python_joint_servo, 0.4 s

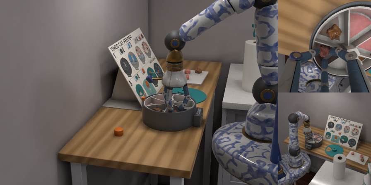R joints -21 2 16 123 -1 55 112, 330 197 83, 0 -1 -100, 27 -96 1, 30, tips 0 -24 147, 20 12 147, -19 11 147. Torso joints 512. Base. Camera -459 1245 641, 63 -69 -36, -74 -67 -2
arm.servo_j([-0.365, 0.042, 0.275, 2.149, -0.023, 0.953, 1.953])
arm.gripper.move(0.030)
arm.move_thumb(0.000, -0.024, 0.147)
arm.move_index(0.020, 0.012, 0.147)
arm.move_middle(-0.019, 0.011, 0.147)
torso.move(0.512)
base.move(0.000, 0.000, 0.000)

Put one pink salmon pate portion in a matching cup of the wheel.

arm.servo_j([-0.367, 0.050, 0.276, 2.158, -0.025, 0.935, 1.957])
arm.gripper.move(0.024)
arm.move_thumb(0.000, -0.021, 0.145)
arm.move_index(0.017, 0.010, 0.145)
arm.move_middle(-0.016, 0.010, 0.145)
